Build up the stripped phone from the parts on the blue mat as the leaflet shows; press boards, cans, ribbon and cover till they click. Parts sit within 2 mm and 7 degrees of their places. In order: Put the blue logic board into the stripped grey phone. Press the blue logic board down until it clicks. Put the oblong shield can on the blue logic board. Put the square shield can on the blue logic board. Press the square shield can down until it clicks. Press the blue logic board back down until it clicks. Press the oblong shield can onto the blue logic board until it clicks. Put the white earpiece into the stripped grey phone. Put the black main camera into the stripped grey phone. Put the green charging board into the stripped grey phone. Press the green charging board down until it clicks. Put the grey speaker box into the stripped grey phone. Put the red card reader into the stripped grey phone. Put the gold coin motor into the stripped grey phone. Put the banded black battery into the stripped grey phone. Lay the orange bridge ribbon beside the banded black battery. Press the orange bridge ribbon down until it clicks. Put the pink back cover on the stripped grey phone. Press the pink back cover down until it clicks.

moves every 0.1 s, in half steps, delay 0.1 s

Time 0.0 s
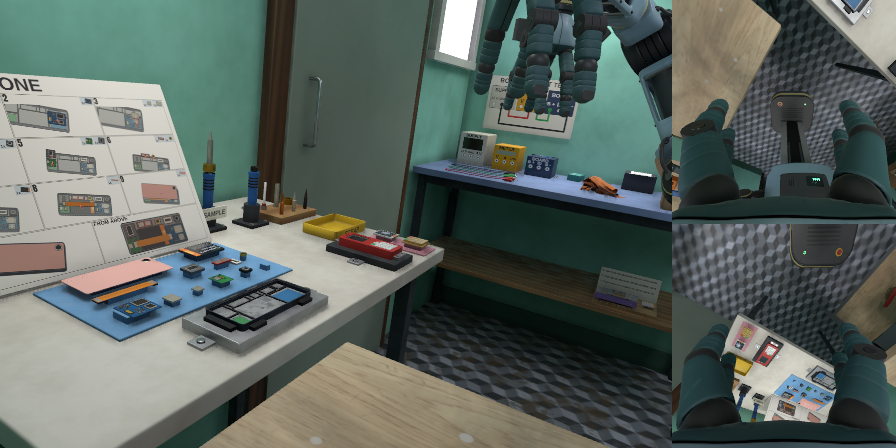C515 R577496455500600500503500400112t519434631i519566631m481566631r481434631e640464491 L539492364500600500497500600112t519566631i519434631m481434631r481566631e603468336

R503498499 L503500497
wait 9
R503500497
hold
Re499494502 Le500490494
Re499488504 L503500499e502480490
R501500498e498484506 Le505472487
Re499482508 Le506470485
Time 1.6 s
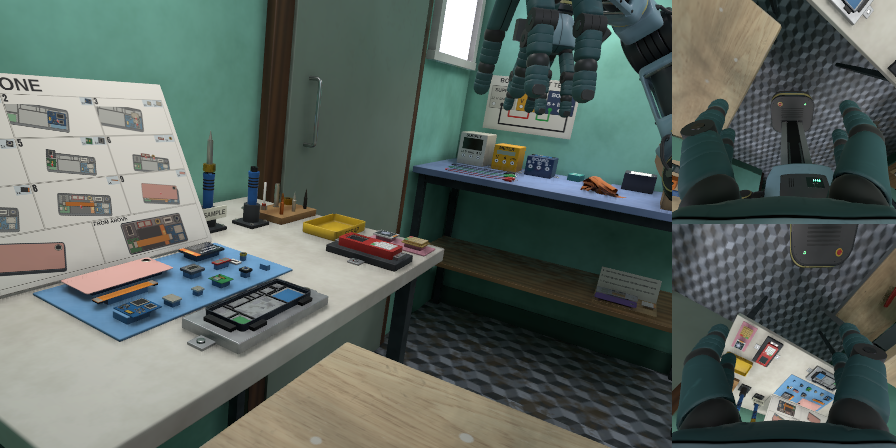C515 R577496454500600500503500400112t519434631i519566631m481566631r481434631e640462491 L539492365500600500497500600112t519566631i519434631m481434631r481566631e604465335

Re499480508 Le505466483
Re498478510 Le505462481
Re497474512 L503500497e505460481
Re497472512 Le505456483
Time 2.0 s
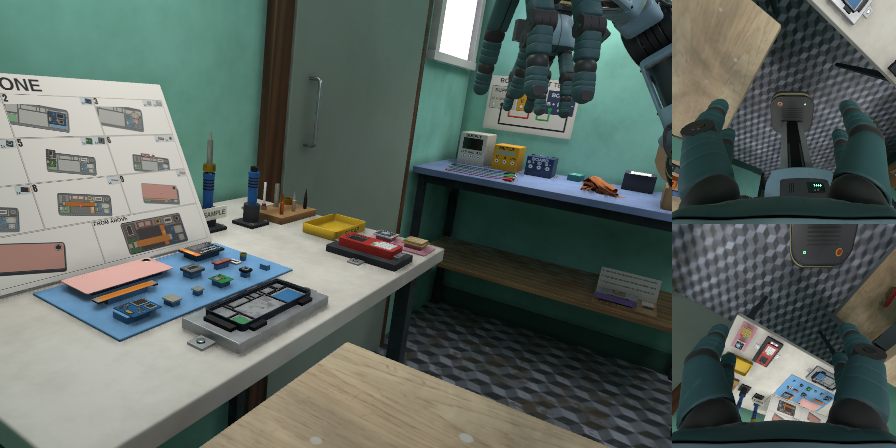C515 R576496455500600500503500400112t519434631i519566631m481566631r481434631e640459492 L539492365500600500497500600112t519566631i519434631m481434631r481566631e605460333

Re497468512 Le503454482
Re497466514 Le500452483
Re497464514 Le500450483
Re497462514 Le500450485
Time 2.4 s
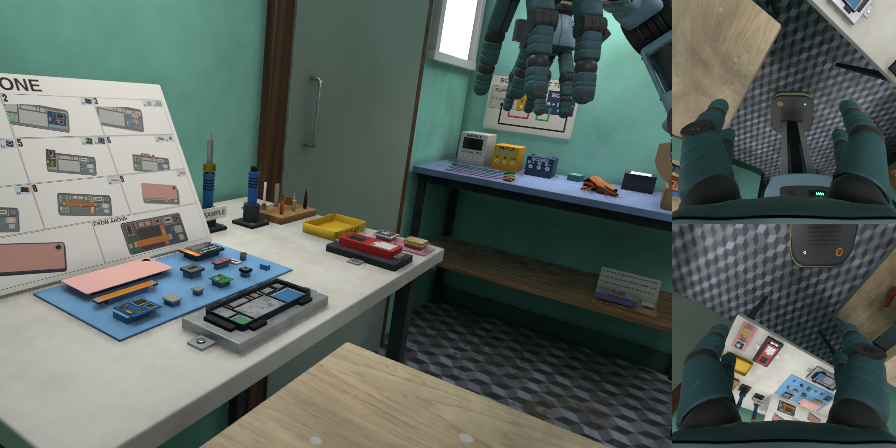C515 R576496455500600500503500400112t519434631i519566631m481566631r481434631e640454495 L539492365500600500497500600112t519566631i519434631m481434631r481566631e605452330

Re496462511 Le499450487
Re496462511 Le496452488
Re494462510 Le496454488
Re494462510 Le494454489
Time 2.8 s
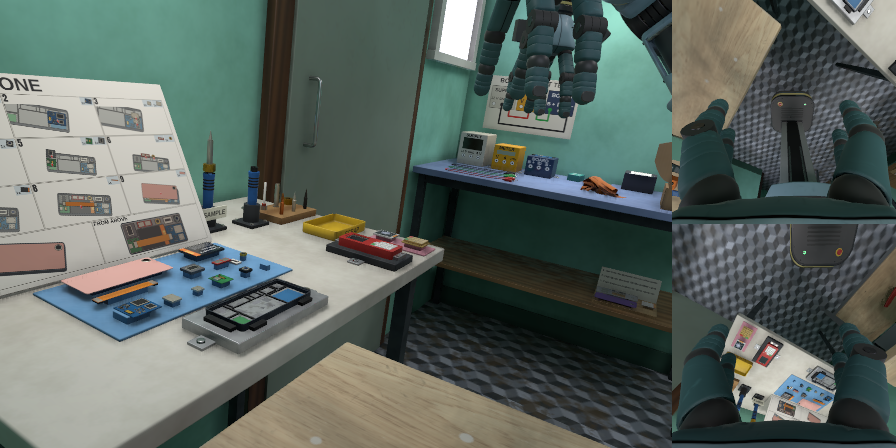C515 R576496455500600500503500400112t519434631i519566631m481566631r481434631e640448497 L539492365500600500497500600112t519566631i519434631m481434631r481566631e606443327

Re492460510 Le493454491
Re492460510 Le492454493
Re492460510 Le492456493
Re491460507 Le491456494
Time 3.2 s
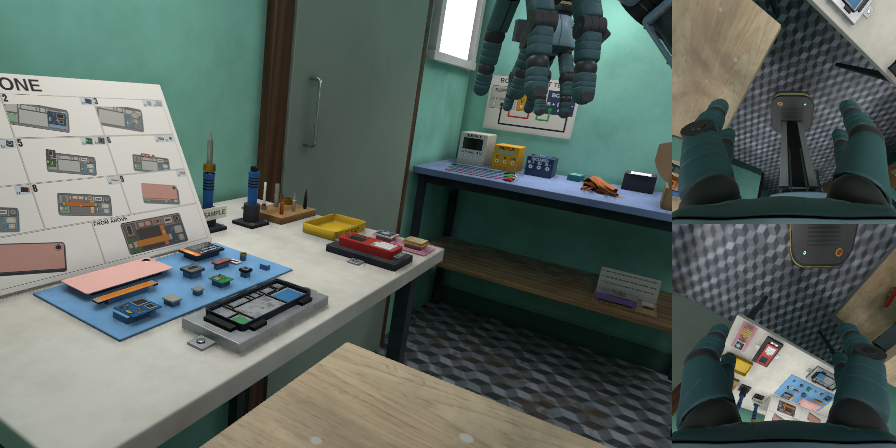C515 R576496455500600500503500400112t519434631i519566631m481566631r481434631e639441499 L539492365500600500497500600112t519566631i519434631m481434631r481566631e605435325

Re491458507 Le491458496
Re489458506 Le491458496
Re490458505 Le488458497
Re488456504 Le488460497
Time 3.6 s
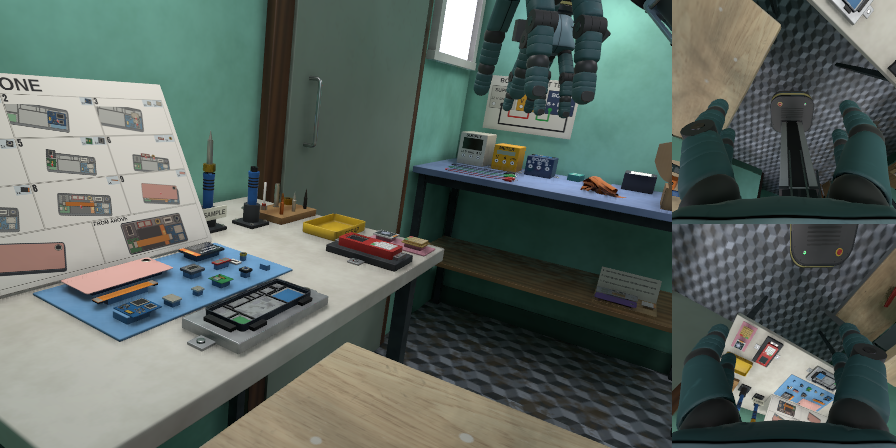C515 R576496454501600500503500400112t519434631i519566631m481566631r481434631e637432500 L539492365500600500497500600112t519566631i519434631m481434631r481566631e603426324

Re488456504 Le487460499
Re486456503 Le489460500
Re487462501 Le489466500
Re489468500 L503498499e491474501
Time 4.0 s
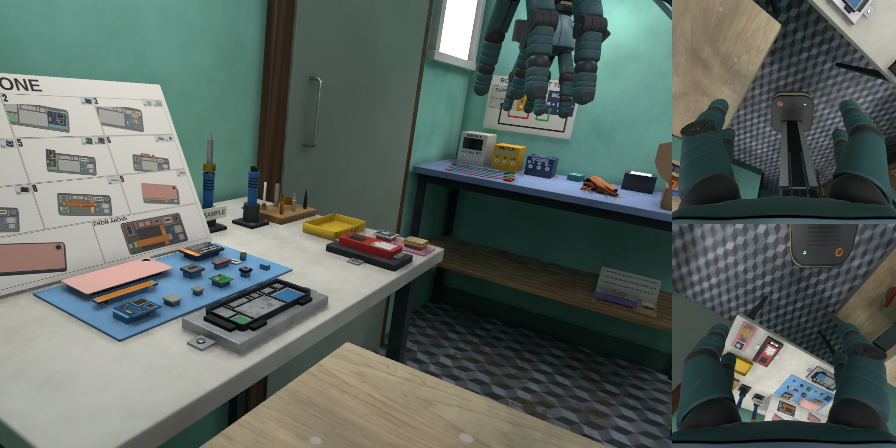C515 R576496454500600500503500400112t519434631i519566631m481566631r481434631e635425501 L539492365500600500497500600112t519566631i519434631m481434631r481566631e602419324

R503496499e491476501 Le491480501
Re491480501 Le493484502
hold
Re494486500 Le496490500
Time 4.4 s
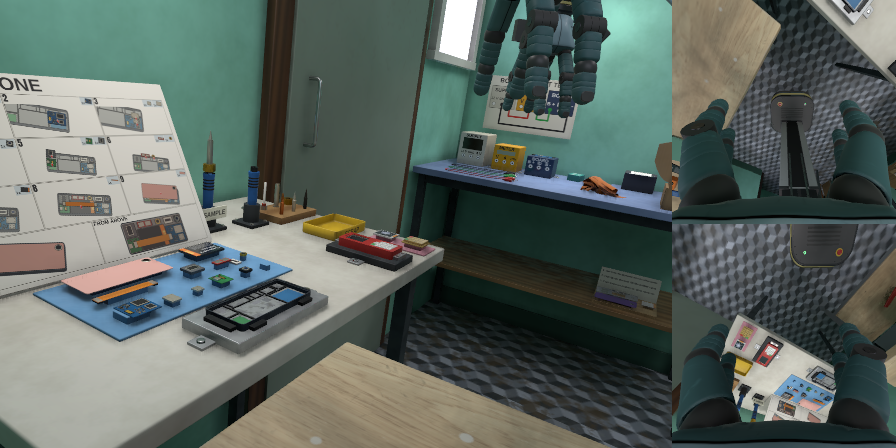C515 R576496455500600500503500400112t519434631i519566631m481566631r481434631e634421501 L539492365500600500497500600112t519566631i519434631m481434631r481566631e601415324

hold
hold
L503498497
hold
hold
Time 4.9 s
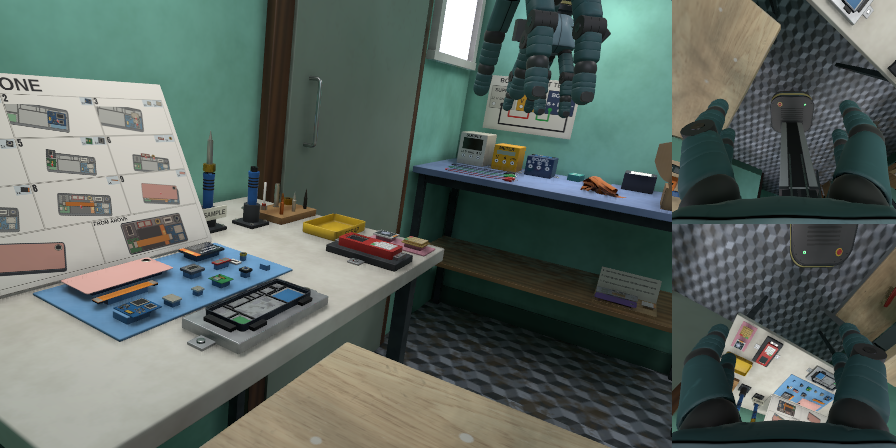C515 R576496455500600500503500400112t519434631i519566631m481566631r481434631e633420501 L539492364500600500497500600112t519566631i519434631m481434631r481566631e600414324

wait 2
L509508499501502498500
L521528502502508490500e481524482
L539554505503514482500e466550461
L552576503504520478500e455576439
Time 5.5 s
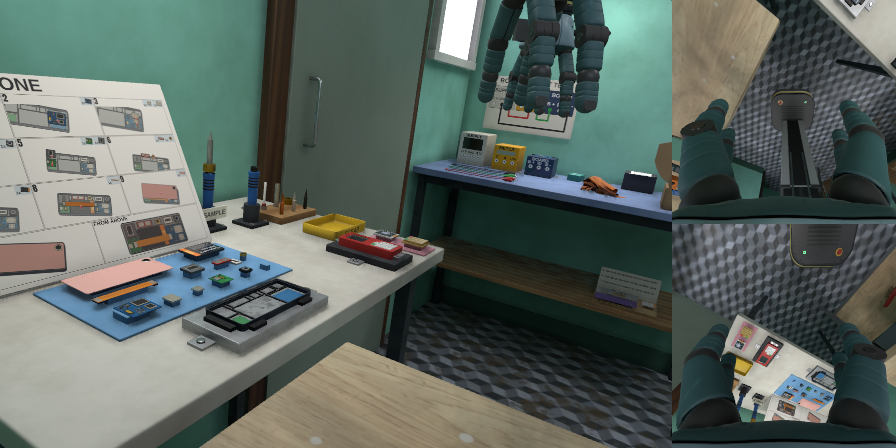C515 R576496455500600500503500400112t519434631i519566631m481566631r481434631e633420501 L541495365503600500500500600112t519566631i519434631m481434631r481566631e600415323

L561586498507524477500e453600422
L560586489510524480500e459622407
L549580474511518487500e474638397
L532572452512510498500e492650394
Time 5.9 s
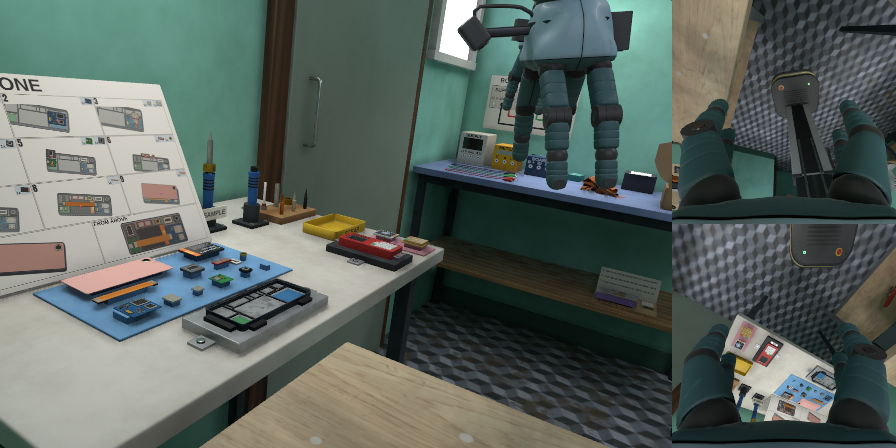C515 R576496455500600500503500400112t519434631i519566631m481566631r481434631e633420501 L551509365517599503514495599112t519566631i519434631m481434631r481566631e592430311

L511564427508498507500e516650394
L495556403502486516500e538636399
Re496500499 L486546387496478520500e552616411
L483538384489474522500e560592425
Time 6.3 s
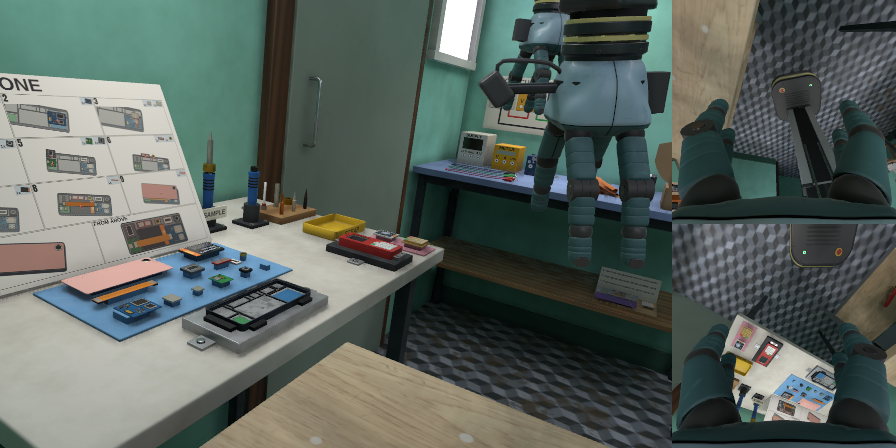C515 R576496454500600500503500400112t519434631i519566631m481566631r481434631e633420501 L552521350510599507511492599112t519566631i519434631m481434631r481566631e596460288

L489526392486476518500e554570444
L492518417488480515500e541542462
L496508449490488509500e523522481
hold
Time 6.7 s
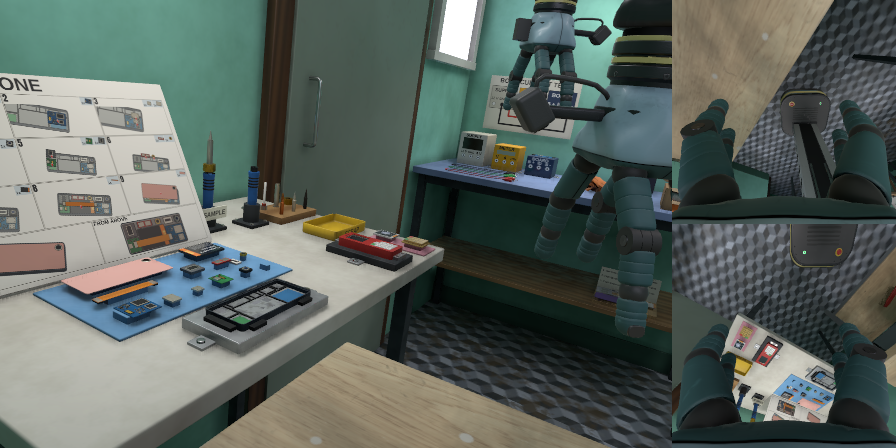C515 R576496454500600500503500400112t519434631i519566631m481566631r481434631e633420502 L550525335501600502499498600112t519566631i519434631m481434631r481566631e603469281

hold
hold
hold
hold
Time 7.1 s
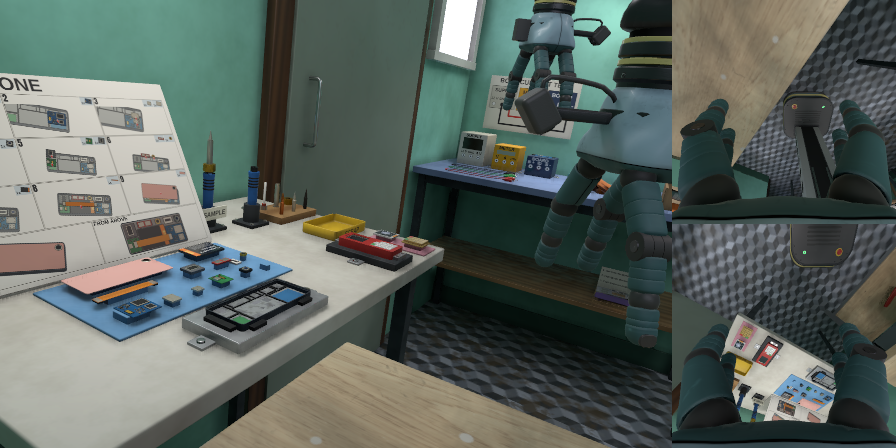C515 R576496454500600500503500400112t519434631i519566631m481566631r481434631e633420501 L550525333500600500498500600112t519566631i519434631m481434631r481566631e604470280

hold
hold
L504498501
hold
L504498500
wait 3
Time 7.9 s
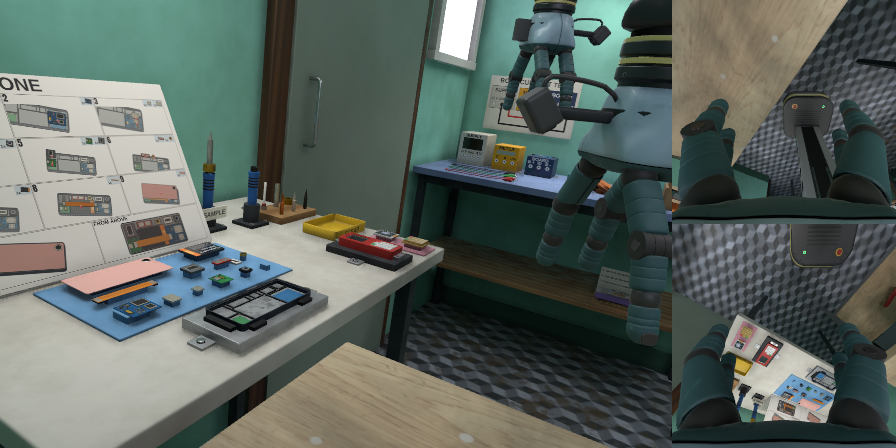C515 R576496454500600500503500400112t519434631i519566631m481566631r481434631e633420501 L550525334500600500498500600112t519566631i519434631m481434631r481566631e605470280

B502500498
B507502493
B515504485
B523506477
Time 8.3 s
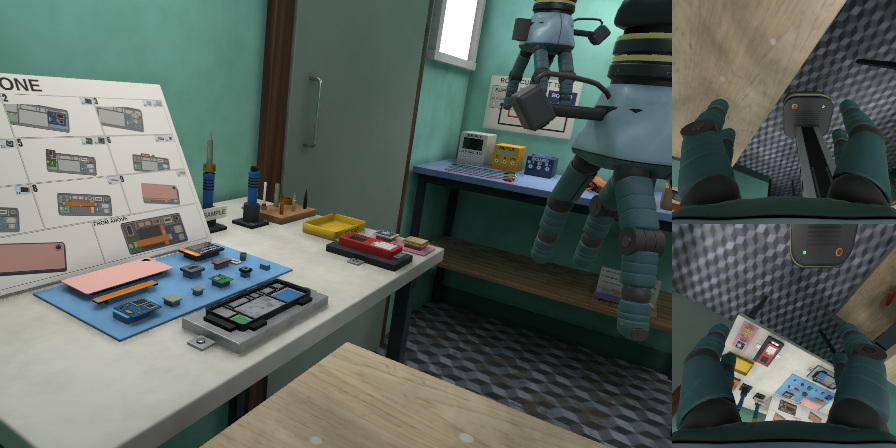C515 R576496455500600500501500400112t519434631i519566631m481566631r481434631e633420501 L548525335500600500499500600112t519566631i519434631m481434631r481566631e602470280

B531507468
B539508461
B545509455
B550510450
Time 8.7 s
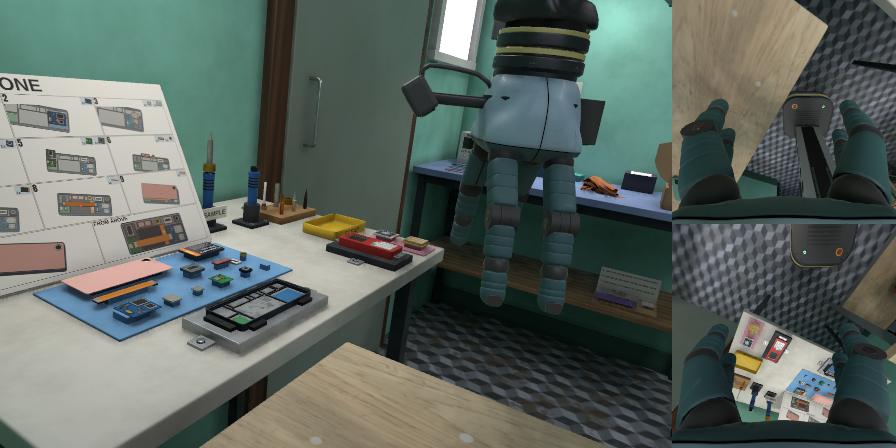C515 R567496462500600500490500401112t519434631i519566631m481566631r481434631e629420501 L525525345500600500511500599112t519566631i519434631m481434631r481566631e572470285

B554511446
B557511443
B558512441
B558512441
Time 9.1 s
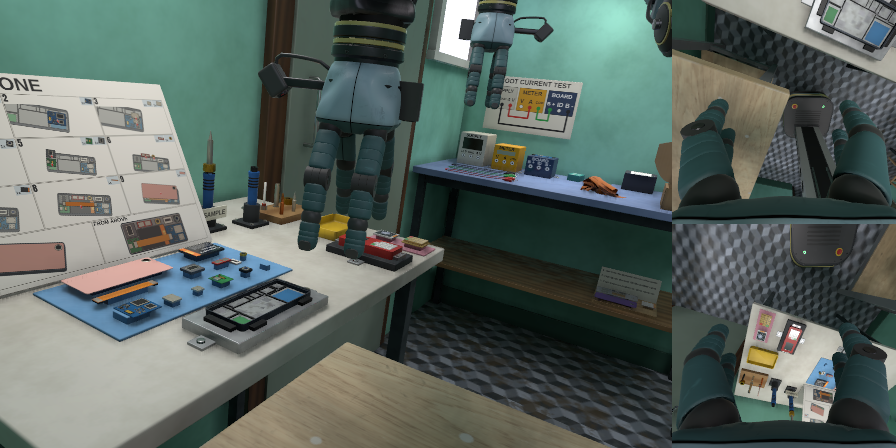C515 R557496472500600500473500404112t519434631i519566631m481566631r481434631e625420501 L496525365500600500527500596112t519566631i519434631m481434631r481566631e532470298

B557511442
B555510445
B551510448
B546510453
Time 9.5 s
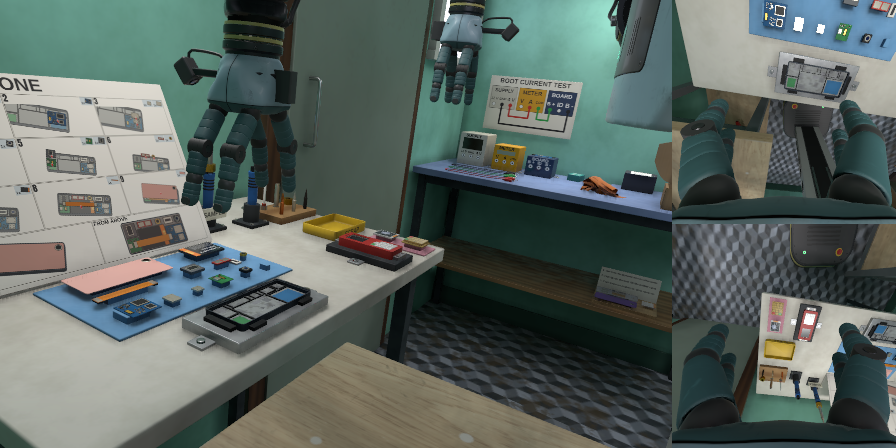C515 R548496485500600500458500409112t519434631i519566631m481566631r481434631e621420502 L471525389500600500543500590112t519566631i519434631m481434631r481566631e496470316

B541509459
B534508466
B526506473
R505498498 B518504481
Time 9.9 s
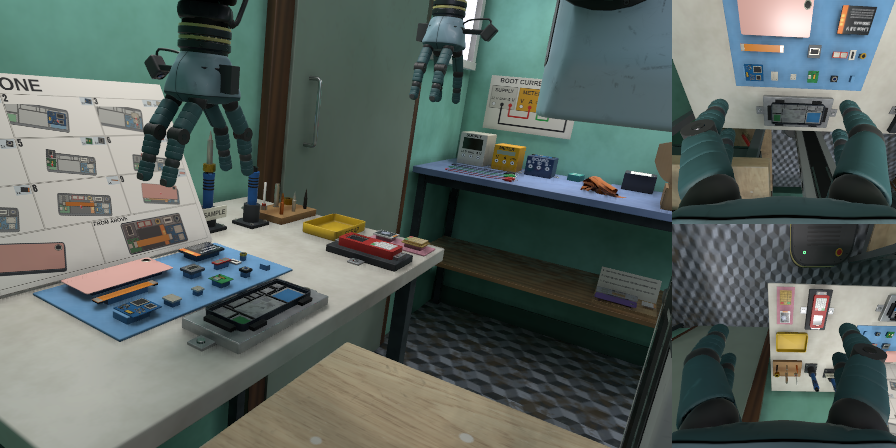C515 R544496493500600500449500414112t519434631i519566631m481566631r481434631e618420502 L458525405500600499551500586112t519566631i519434631m481434631r481566631e478470328

B510502490
hold
hold
hold
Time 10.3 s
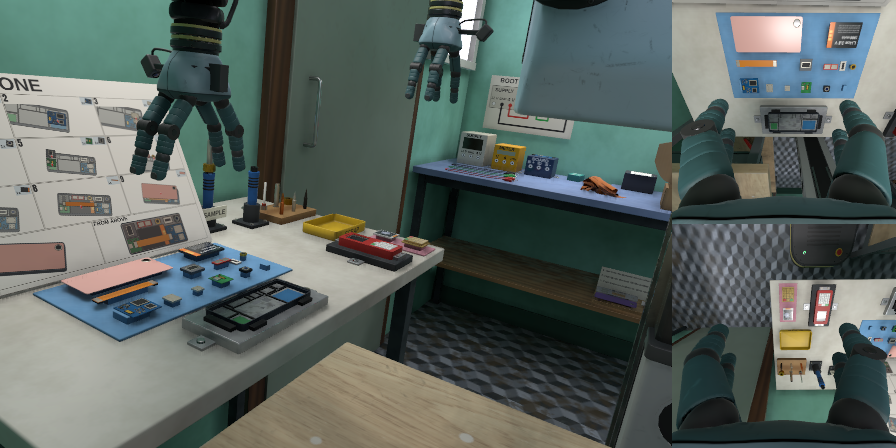C515 R544496495500600500447500415112t519434631i519566631m481566631r481434631e618420503 L455525409500600500554500584112t519566631i519434631m481434631r481566631e471469334

hold
hold
L496500494500512500500t500494500i500506500m500506500r500494500
L494498487500524500500t500488500i500512500m500512500r500488500
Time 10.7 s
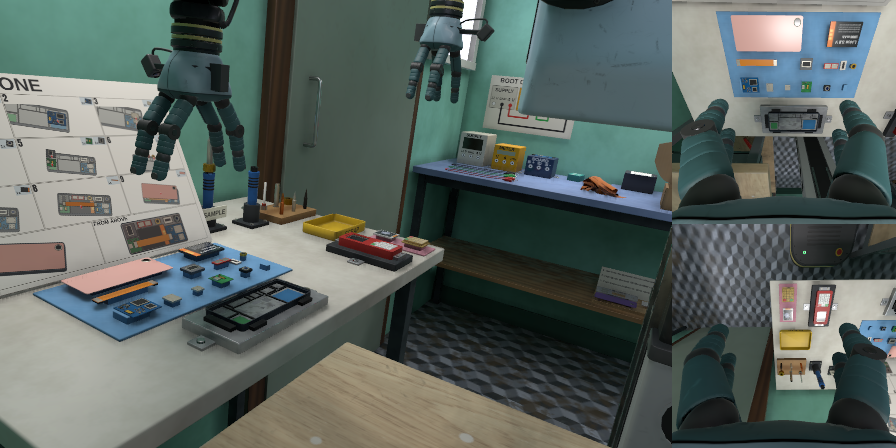C515 R544496495500600500447500415112t519434631i519566631m481566631r481434631e617420503 L455525409500600500554500584112t519566631i519434631m481434631r481566631e471470334

L490498477500542500500t500488500i500512500m500512500r500488500
L486498469498554499500t500489500i500511500m500511500r500489500
L482500465499566497500t500489500i500511500m500511500r500489500
L479500462499574497500t500489495i500511497m500511497r500489497
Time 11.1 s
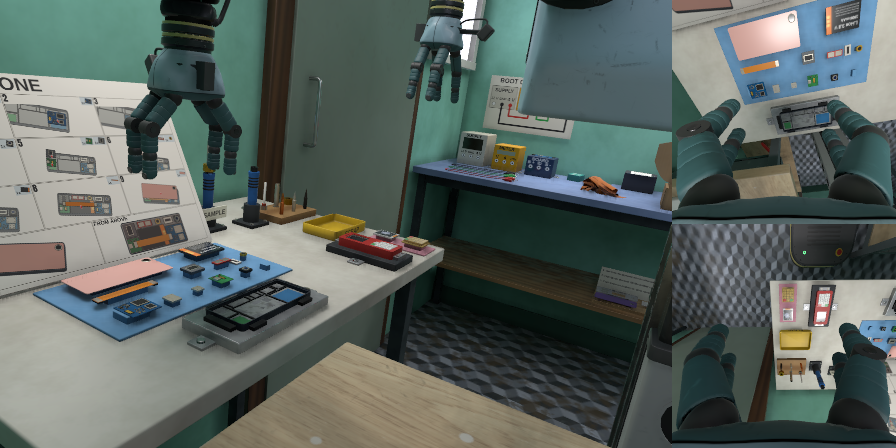C515 R544496495500600500447500415112t519434631i519566631m481566631r481434631e617420503 L453525405500600499573501568088t519551631i519447631m481447631r481553631e471469332

L477500459498580499500t500489490i500511493m500511493r500489493
L477498459496582499500t500483483i500513486m500513486r500487486
L478498457496582500500t500486485i500516483m500516483r500484483
L478500457496582499500t500489489i500513486m500513486r500487486
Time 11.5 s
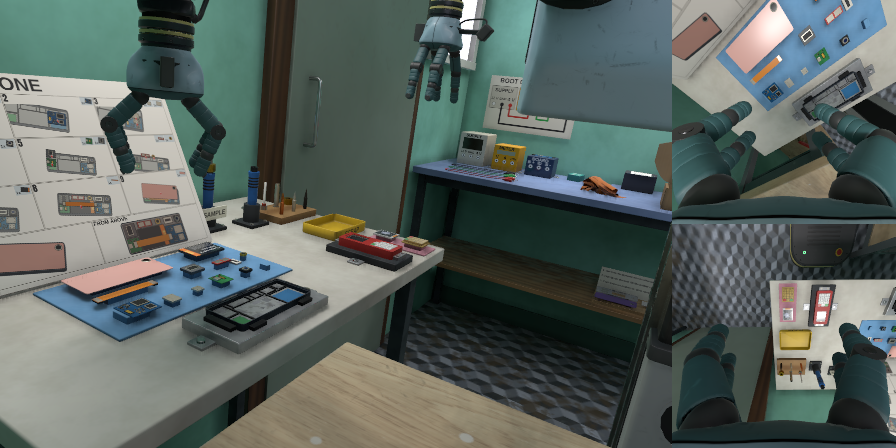C515 R544496495500600500447500415112t519434631i519566631m481566631r481434631e617420503 L448525398500600497598500521050t519531616i519465620m481465620r481535620e473468326

L477506459498582499500t500496495i500510489m500510489r500490489
L477516459498582499500t500498497i500503496m500503496r500497496
L480536464497572501500t500498497i500502497m500502497r500498497
L484554470497558501500t500498499i500503499m500503499r500497499
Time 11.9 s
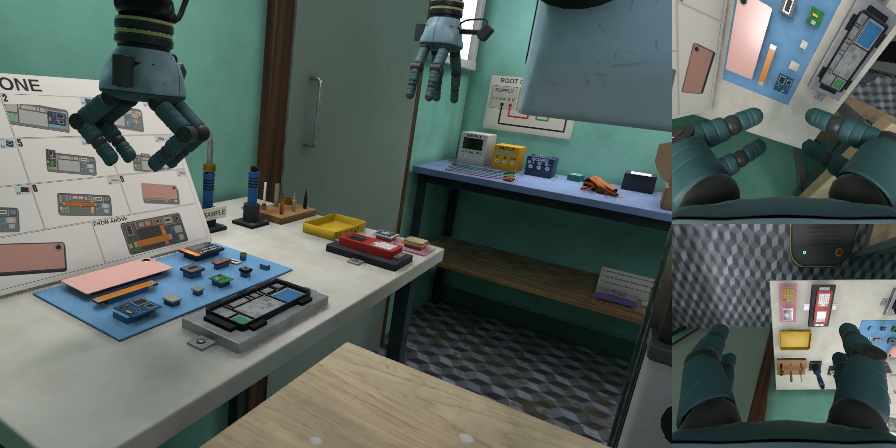C515 R544496495500600500447500415112t519434631i519566631m481566631r481434631e617420503 L444527391499600496598500479037t519526611i519474611m481474611r481527611e474468323

L489568479497542501500t500492496i500512494m500512494r500488494
L493574484499532502500t500497499i500504498m500504498r500495498
L496574488499522502500t500501500i500499500m500499500r500501500
L497576490499516502500i500495502
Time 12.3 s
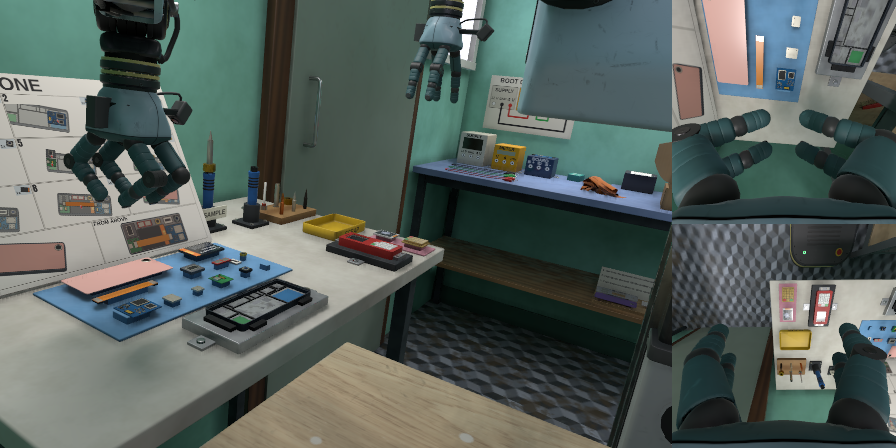C515 R544496495500600500447500415112t519434631i519566631m481566631r481434631e617420503 L442540388498600495588500453026t519522608i519479608m481479608r481520608e475472322

L498574493500512500500
L500576496e499520513
L501576496500506500500m500499500e499520514
L501574496r500501500e498520516
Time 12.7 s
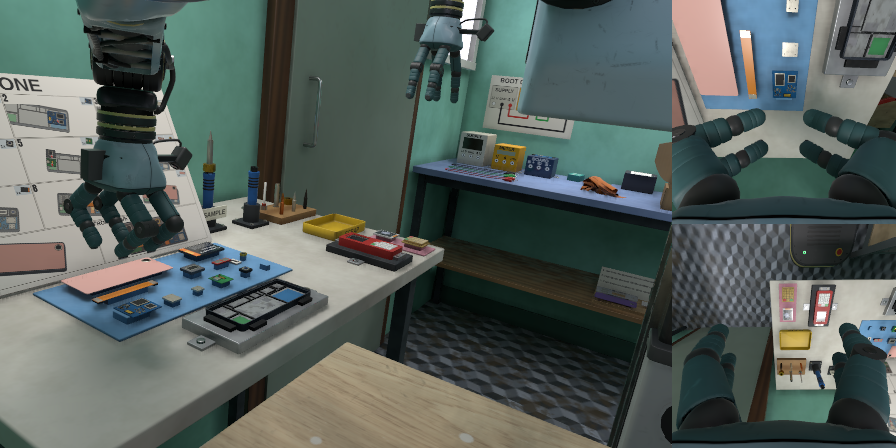C515 R544496495500600500447500415112t519434631i519566631m481566631r481434631e617420503 L442554387498600495586499448032t519524609i519476610m481476609r481524609e475475324

L501568496501504503500
L501558498
L503544499
L501532498
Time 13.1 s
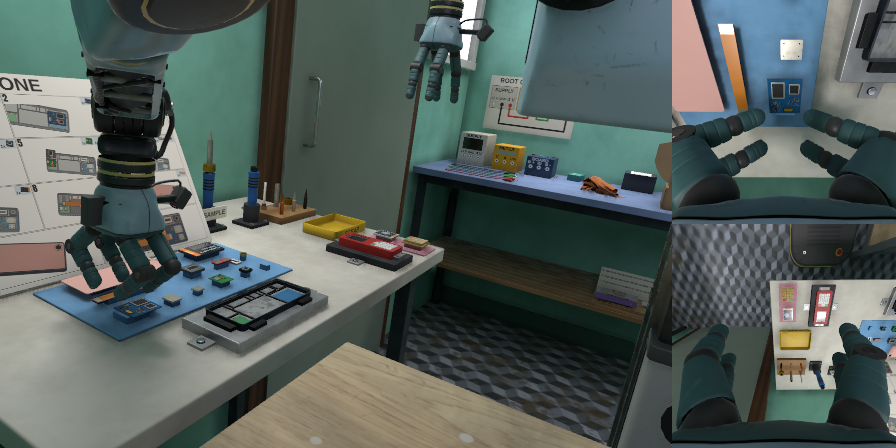C515 R544496495500600500447500415112t519434631i519566631m481566631r481434631e617420503 L441565386497600495585500447032t519524609i519476610m481476609r481525609e475479326

L501518498500500500500
hold
hold
hold
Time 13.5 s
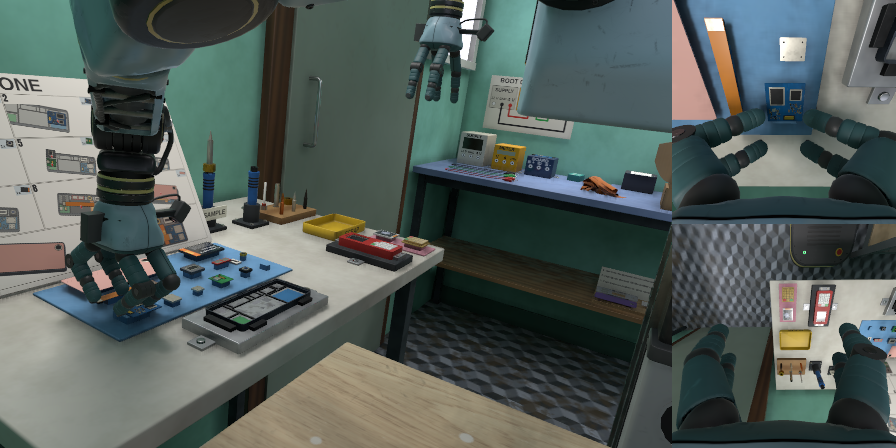C515 R544496495500600500447500415112t519434631i519566631m481566631r481434631e617420503 L441567386497600495585500447032t519524609i519476610m481476609r481525609e475480327

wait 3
L504506501
L505512504
L507516505
L504512501
hold
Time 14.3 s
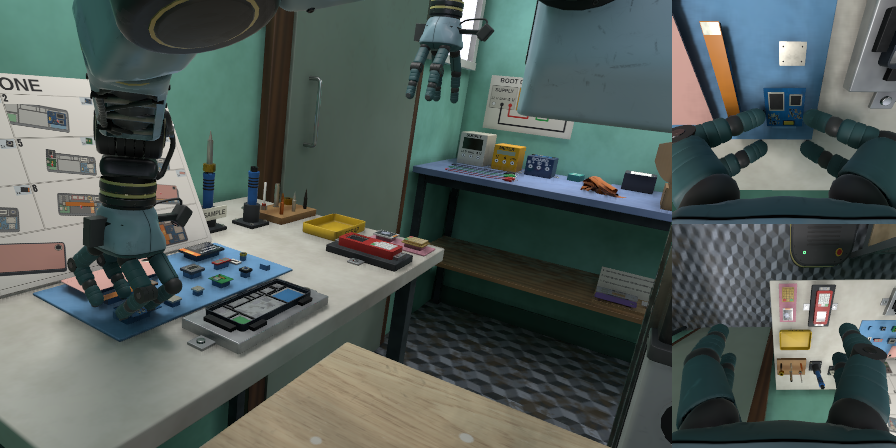C515 R544496495500600500447500415112t519434631i519566631m481566631r481434631e617420503 L442569387497600495585500447032t519524609i519476610m481476609r481525609e475481328

hold
hold
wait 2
Lt500495500i500504500m500505500r500495500
L500498500
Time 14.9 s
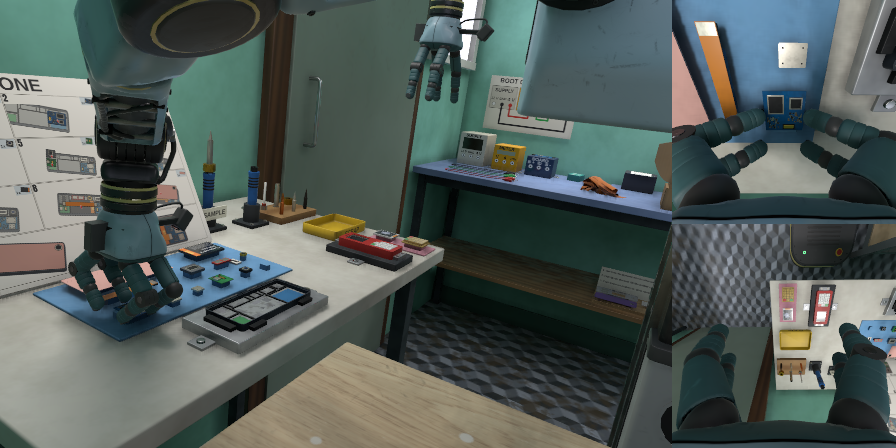C515 R544496495500600500447500415112t519434631i519566631m481566631r481434631e617420503 L442570387497600495585500447031t519524609i519476610m481476609r481524609e475481328

L500494500t500495500i500505500m500505500r500495500
L500488500t500495500i500505500m500505500r500495500
L504478500t500501500i500501500m500505500r500495500
L510470502i500501499m500505500r500495500
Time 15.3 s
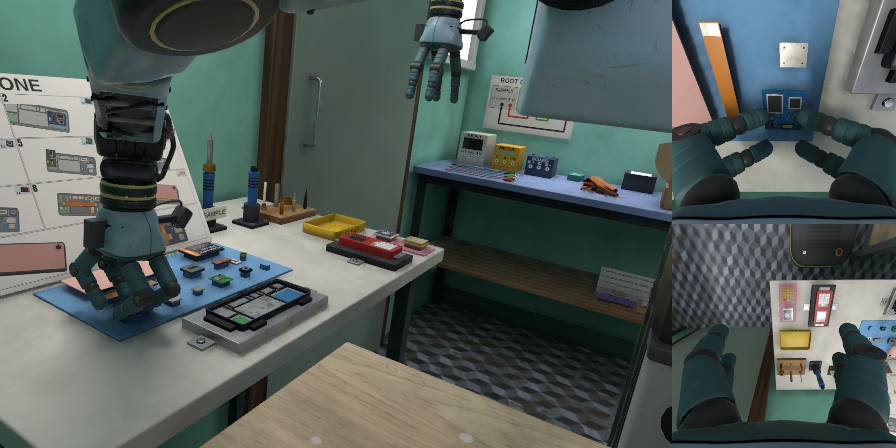C515 R544496495500600500447500415112t519434631i519566631m481566631r481434631e617420503 L442568387497600495585500447025t519519610i519479611m481483609r481518609e475481328

L532470511t500501499m500505500r500495500
L558478521m500505500r500495500
L586488532m500505500r500495500
L601496538m500505500r500495500
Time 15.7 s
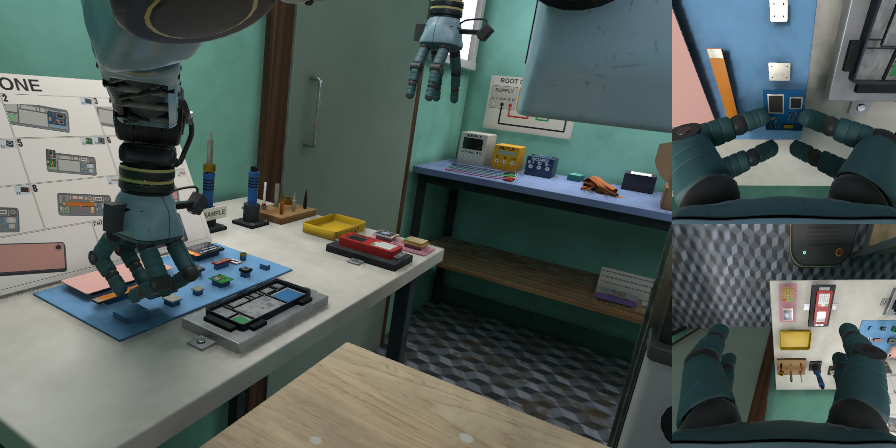C515 R544496495500600500447500415112t519434631i519566631m481566631r481434631e617420503 L450564390497600495585500447025t519521609i519480610m481488609r481512609e475479326

L609500541m500505500r500495500
L612500544m500505500r500495500
L612500542m500505500r500495500
L611500541t500498499i500503498m500501498r500499498
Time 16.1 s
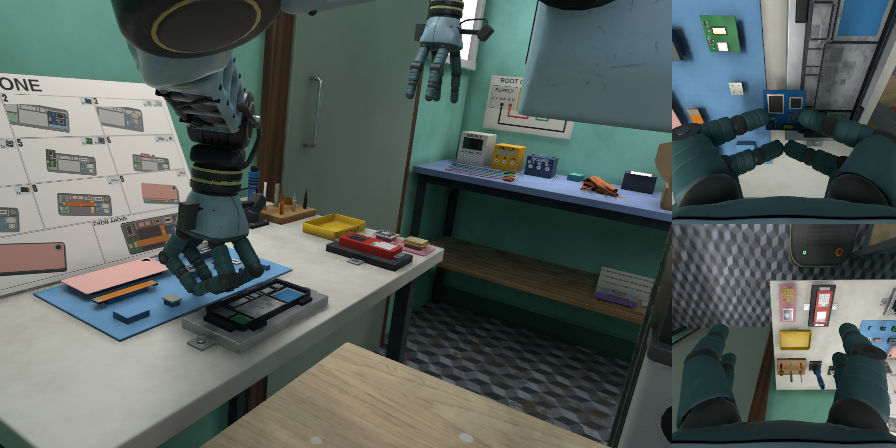C515 R544496495500600500447500415112t519434631i519566631m481566631r481434631e617420503 L466564397497600495585500447025t519521609i519480610m481493609r481507609e475481328

L601500538t500497498i500506497m500503497r500497497
L586500532t500496498m500503496r500497496
L562506522i500507497
L538510513
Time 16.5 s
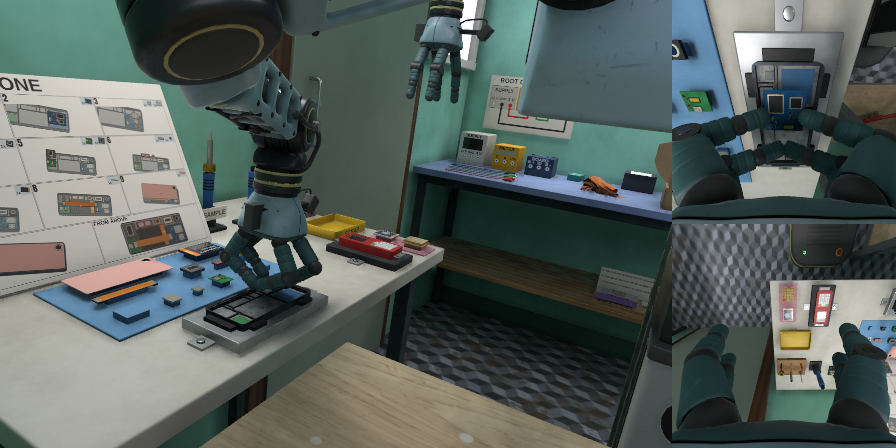C515 R544496495500600500447500415112t519434631i519566631m481566631r481434631e617420503 L483564403497600495585500447025t519520609i519480609m481494608r481506608e475485333

L519510505
L508508501
L503504499
hold
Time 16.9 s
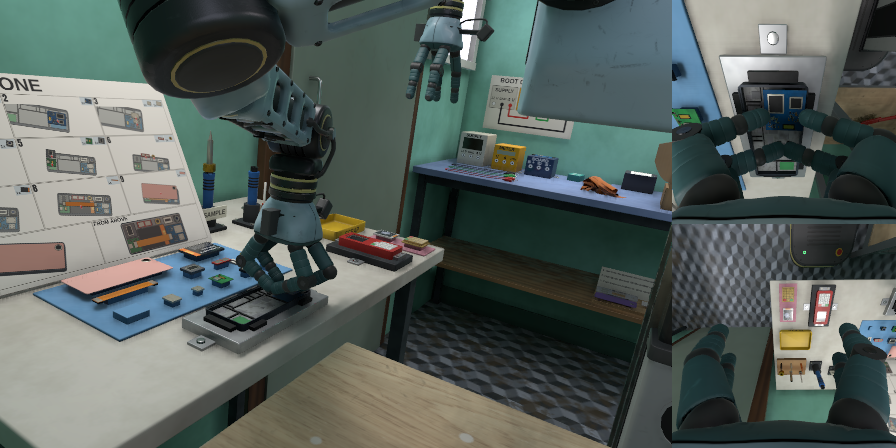C515 R544496495500600500447500415112t519434631i519566631m481566631r481434631e617420503 L486566405497600495585500447025t519520609i519480610m481494608r481506608e475487336

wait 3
L501502498
L501504498
L501506498
hold
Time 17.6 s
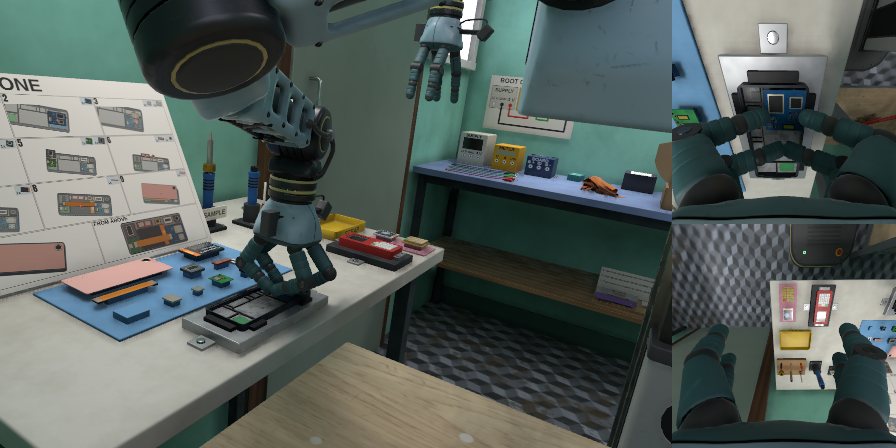C515 R544496495500600500447500415112t519434631i519566631m481566631r481434631e617420503 L486567405497600495585500447025t519520609i519480610m481494608r481506608e475487336

hold
hold
Lt500497499i500505497m500502499r500498499
Lt500499500i500502499m500501500r500499500
Lt500501500i500499500m500499500r500501500
